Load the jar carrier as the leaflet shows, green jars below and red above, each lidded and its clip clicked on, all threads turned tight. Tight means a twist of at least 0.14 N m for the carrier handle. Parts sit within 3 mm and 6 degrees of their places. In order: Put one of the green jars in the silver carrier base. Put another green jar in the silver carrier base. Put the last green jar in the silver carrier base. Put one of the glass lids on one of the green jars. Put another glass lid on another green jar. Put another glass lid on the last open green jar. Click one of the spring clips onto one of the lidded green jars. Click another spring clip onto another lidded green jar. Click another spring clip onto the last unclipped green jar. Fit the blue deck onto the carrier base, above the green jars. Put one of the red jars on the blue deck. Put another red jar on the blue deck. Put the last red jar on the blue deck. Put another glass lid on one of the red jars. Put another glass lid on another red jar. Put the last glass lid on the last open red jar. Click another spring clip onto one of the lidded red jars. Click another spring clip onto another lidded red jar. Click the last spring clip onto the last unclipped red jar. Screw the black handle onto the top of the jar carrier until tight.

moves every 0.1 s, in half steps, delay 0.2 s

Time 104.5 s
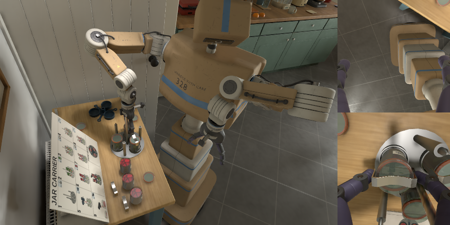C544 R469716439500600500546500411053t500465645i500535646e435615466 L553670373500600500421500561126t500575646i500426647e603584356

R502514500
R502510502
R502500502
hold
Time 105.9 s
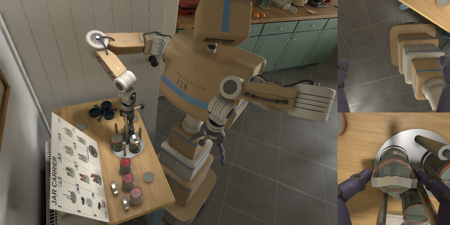C544 R469716439500600500546500411061t500461645i500539646e435616465 L553670372500600500421500561126t500575646i500426647e603584356

R502414502
R497406508
R487402514i500501501
R471418527502502500500
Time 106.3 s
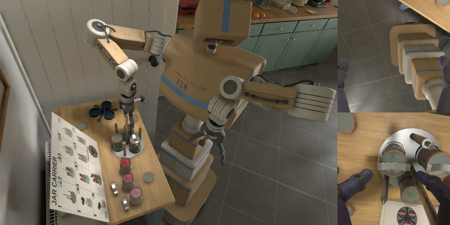C544 R468698439500600499546499411061t500461645i500539646e436603471 L553670372500600500421500561126t500575646i500426647e603584356

R451444544502506500500t500499501e487474585
R432474553502508498500e481500592
R420506549502506498500e477526581
R418530536500506500500e482538558
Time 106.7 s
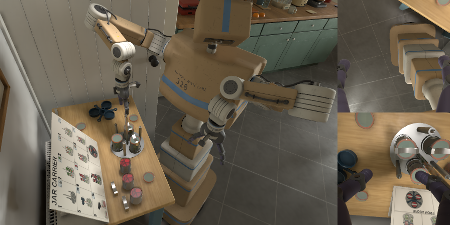C544 R459688447500600500543500410063t500460646i500540647e433597490 L553670373500600500421500561126t500575646i500426647e603584356

R417544522500506502500
R415550507502506502500
R419550496502506502500
R422552484499506504500
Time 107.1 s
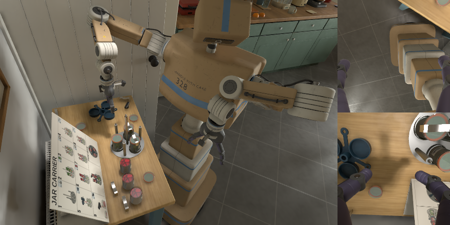C544 R440697452502600500539499408063t500460646i500540647e429606500 L553670373500600500421500561126t500575646i500426647e603584356

R423556474e489544470
R434560472
R448564472
R465562478e497546463
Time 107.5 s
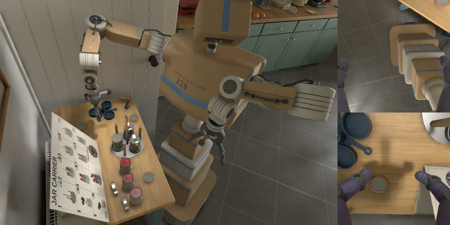C544 R424709447501600500537500407063t500460646i500540647e427614495 L553670373500600500421500561126t500575646i500426647e603584355

R482556487
R493540493
R498518498
hold
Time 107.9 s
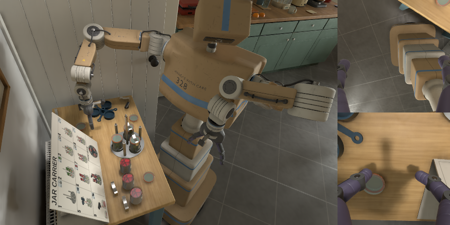C544 R418721444501600500537500407063t500460646i500540647e427622489 L553670373500600500421500561126t500575646i500426647e603584355

hold
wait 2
R504496501
hold
R504496499
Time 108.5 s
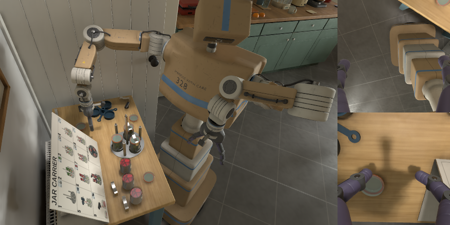C544 R418722444500600500537500407063t500460646i500540647e427622489 L553670373500600500421500561126t500575646i500426647e603584355

hold
hold
hold
B500495502
B501483509
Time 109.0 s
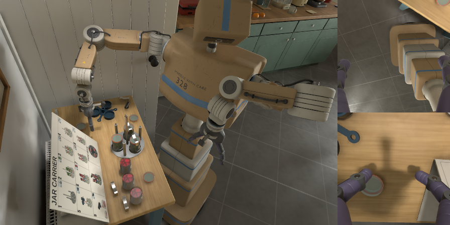C544 R418722443500600500537500407063t500460646i500540647e427622489 L553670373500600500421500561126t500575646i500426647e603584355

R499498504 B502468518
B503459524
B503458524
B503465519
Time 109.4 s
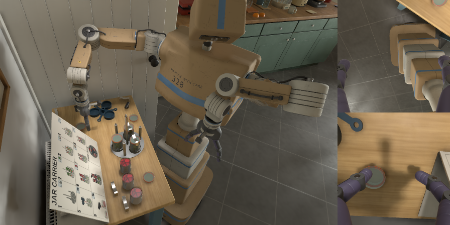C544 R409722443500600500541500409063t500460646i500540647e415623489 L547670379500600500418500557126t500575646i500426647e597584364

B502480511
hold
hold
hold
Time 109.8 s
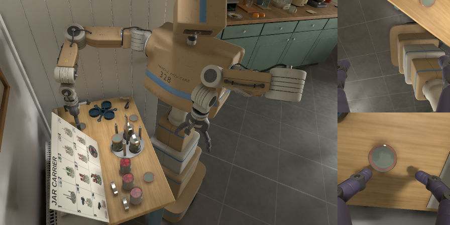C544 R402722443500600500545500410063t500460646i500540647e406622488 L542670384500600500416500554126t500575646i500426647e594584370

hold
hold
hold
hold
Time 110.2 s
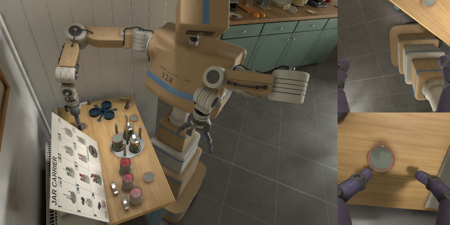C544 R402722443500600500544500410063t500460646i500540647e406622489 L542670384500600500416500554126t500575646i500426647e593584371

R500494500t500499500i500501500
R478490498t500497500i500503500
R452488495
R427490499
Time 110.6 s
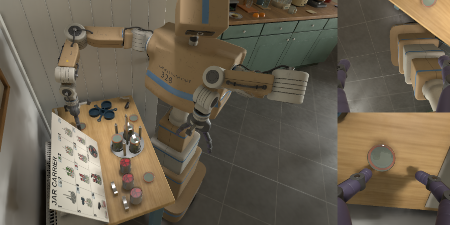C544 R400721443500600500544500410065t500459646i500541647e406622489 L542670384500600500416500554126t500575646i500426647e593584371

R413494507
R409496520e503522482
R410496537e501528486
R419496557
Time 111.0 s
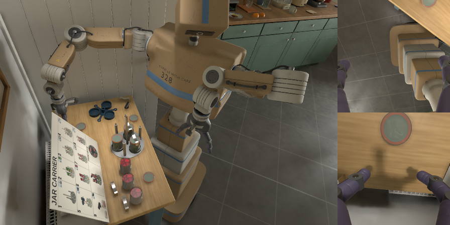C544 R382720444501600500545500410069t500457646i500542647e407624486 L542670384500600500416500554126t500575646i500426647e593584371

R430496571
R447496578
R462498576
R476502565
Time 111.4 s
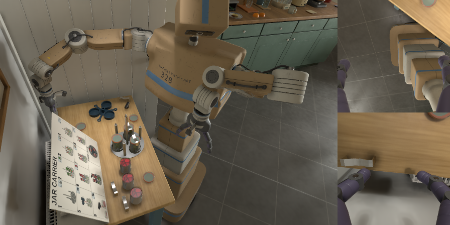C544 R365720460500600500544499410069t500457646i500542647e406627489 L542670384500600500416500554126t500575646i500426647e593584371

R485506552
R495502530
hold
hold
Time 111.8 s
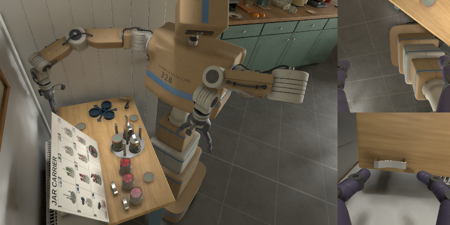C544 R361722469500600500545500410069t500457646i500542647e405628495 L542670384500600500416500554126t500575646i500426647e593584371

hold
R504516503
R506536503
R506538503
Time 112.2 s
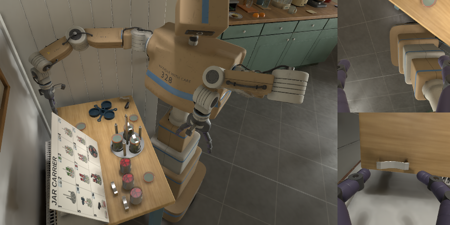C544 R361723469500600500544500410069t500457646i500542647e405629494 L542670384500600500416500554126t500575646i500426647e593584371

R504528501
R504518501
R504512501
R504506501
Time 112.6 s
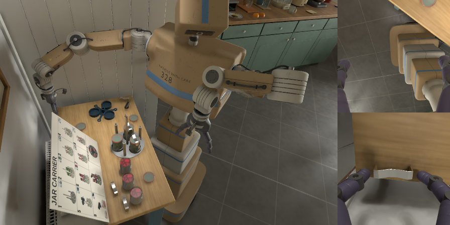C544 R362731469500600500544500410069t500457646i500542647e406634492 L542670384500600500416500554126t500575646i500426647e593584371

hold
hold
hold
hold
hold
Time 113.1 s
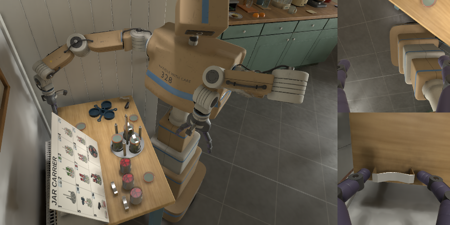C544 R362732469500600500544500410069t500457646i500542647e406635492 L542670384500600500416500554126t500575646i500426647e593584371

R504494501
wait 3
Rt500505500i500495500
hold
Rt500505500
Rt500505500i500495500
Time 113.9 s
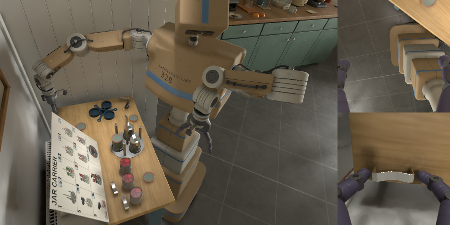C544 R362732469500600500544500410062t500460646i500540647e406635492 L542670384500600500416500554126t500575646i500426647e593584371

Rt500505500i500495500
Rt500505500i500495500
Rt500512497i500482496
Rt500524493i500465489
Rt500533488i500452479
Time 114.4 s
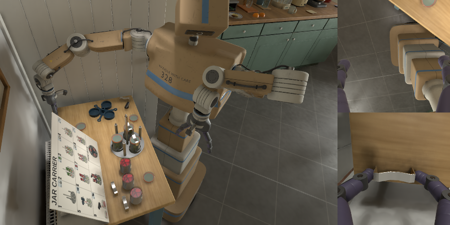C544 R362732469500600500544500410053t500466646i500536646e406635492 L542670384500600500416500554126t500575646i500426647e593584371

hold
R506482499500490500500t500533488i500451479
R509458497500476500500e495480505
R514444492500466500500e498472512
R519440485500462500500
R526444480500462500500
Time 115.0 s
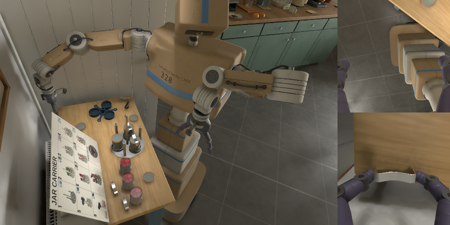C544 R362726469500600500555500416052t500466646i500536646e405630495 L542670384500600500416500554126t500575646i500426647e593584371

R529450473502462500500
R534456470502462500500
R537460466500462498500
R539464464500462498500
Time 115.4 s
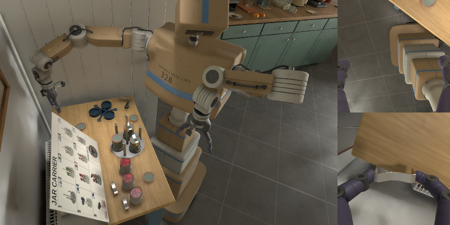C544 R367716463499600500576501436052t500467646i500536646e405623497 L542670384500600500416500554126t500575646i500426647e593584371

R543468465500462500500
R545472463500462500500
R545474463500462500500
R545476463500462498500
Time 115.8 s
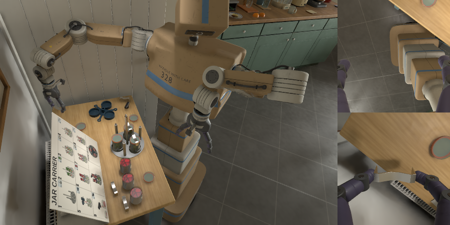C544 R376708454499600500593501464052t500467646i500536646e405619496 L542670384500600500416500554126t500575646i500426647e593584371

R547476464500462498500
R547476466500462500500e506480479
R549476466500462500500e508476477
R550476470500464498500e508480477
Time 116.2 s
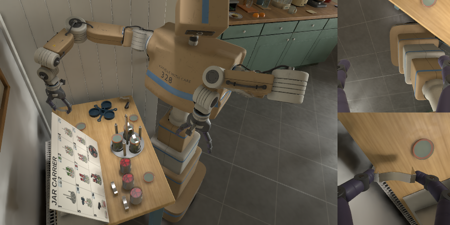C544 R386704446499600500600501492052t500467646i500536646e406615493 L542670384500600500416500554126t500575646i500426647e593584371

R550476470500462498500e508484477
R550476468500462500500e508484477
R552476471500462500500e511482474
R554474471500462500500
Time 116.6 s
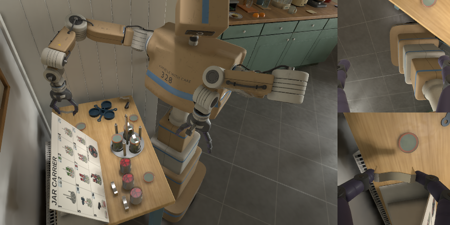C544 R394700440500600500599500517052t500467646i500536646e408611489 L542670384500600500416500554126t500575646i500426647e593584371

R551476475500462498500
R551476475500462498500
R553476475500462500500
R555476477498462500500
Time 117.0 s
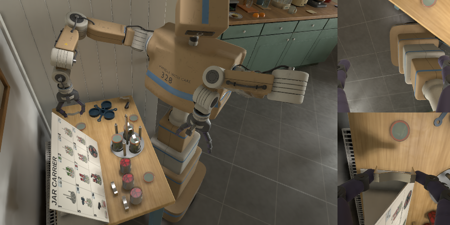C544 R405695434500600500590500544052t500467646i500536646e410607484 L542670384500600500416500554126t500575646i500426647e593584371

R556476480498462500500
R555476479500462500500
R554478481500462498500
R556478482500462498500
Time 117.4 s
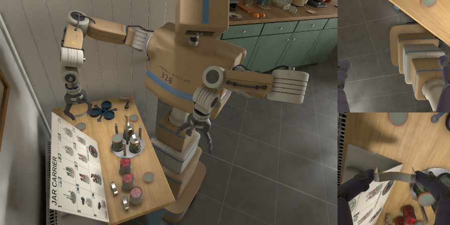C544 R418690428499600499571501571052t500467646i500536646e413603479 L542670384500600500416500554126t500575646i500426647e593584371

R558478484500462500500
R557480486500464500500e523478472
R557482486500462498500
R559486488500462498500
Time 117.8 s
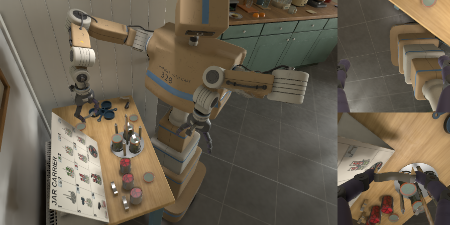C544 R428686425500600500551501586052t500467646i500536646e417599474 L542670384500600500416500554126t500575646i500426647e593584371

R561488489500462500500
R561494489500462500500
R559502490500462500500
R556512494500462498500
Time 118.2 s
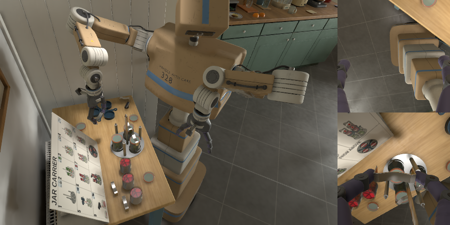C544 R441684421500600500524500597052t500467646i500536646e422596468 L542670384500600500416500554126t500575646i500426647e593584371

R552522495498462498500
R545534496498462500500
R537544498500462500500
R524550500500464500500
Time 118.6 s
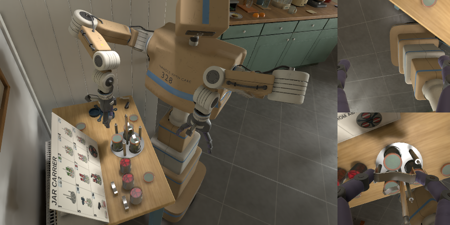C544 R454689419500600500492500600052t500467646i500536646e426598461 L542670384500600500416500554126t500575646i500426647e593584371

R514554501500462500500
R508556501498462500500
R502554502498466500500
R501540504498474500500
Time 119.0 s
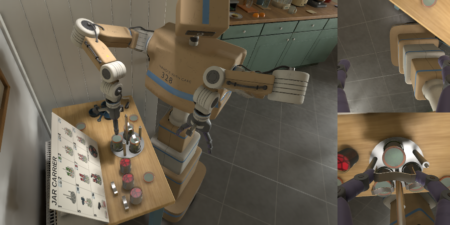C544 R458701419500600500464500593052t500467646i500536646e428605455 L542670383500600500416500554126t500575646i500426647e593584371

R502516502
hold
R500496502500500500500
hold
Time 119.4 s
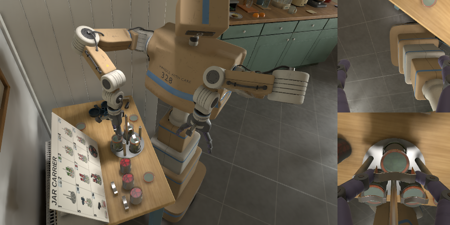C544 R458707419500600500454500589052t500467646i500536646e428609454 L542670384500600500416500554126t500575646i500426647e593584371

hold
R500508502
R498518502
R498516502
